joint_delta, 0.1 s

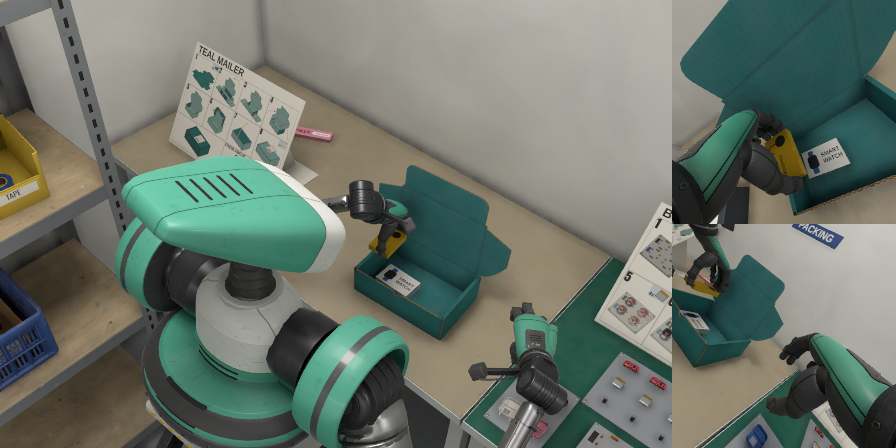R joints -18 35 32 131 79 -55 -30, 433 -299 164, 45 27 -85, 74 43 52, 59, tips 15 10 124, 24 84 125, 7 84 125, -10 40 66, -22 39 60. L joints 53 26 -51 112 22 -98 57, 512 55 134, 1 0 -100, -100 -5 -1, 73, tips 15 -5 125, 21 -93 126, 4 -93 125, -12 -93 122, -27 -89 109. Torso joints 253. Base. Camera -427 -555 1269, 55 46 -70, 64 -77 0

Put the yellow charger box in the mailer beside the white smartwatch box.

R500500501500501500499501t500500500i500500500m500500500r500500499l500500500 L525429463451475492516485t500484500i500508501m500506500r500503500l500500500 B500500500
